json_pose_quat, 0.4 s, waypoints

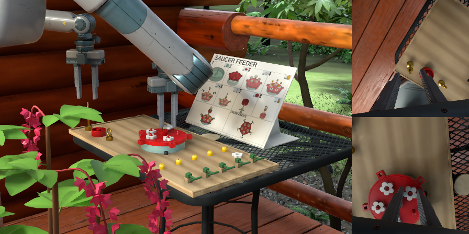R 604 -190 805, 0 0 -100, 77 -64 0, 33. L 571 132 876, 0 0 -100, 31 -95 0, 49. Camera -816 -1031 1292, 84 48 -27, 50 -87 0
{"right": {"position": [0.604, -0.190, 0.805], "rotation": [0.001, 0.906, 0.423, -0.003], "gripper": 0.033}, "left": {"position": [0.571, 0.132, 0.876], "rotation": [0.002, 0.987, 0.158, 0.000], "gripper": 0.049}}

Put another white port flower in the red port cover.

{"right": {"position": [0.604, -0.190, 0.795], "rotation": [0.001, 0.905, 0.425, -0.002], "gripper": 0.021}, "left": {"position": [0.571, 0.131, 0.876]}}
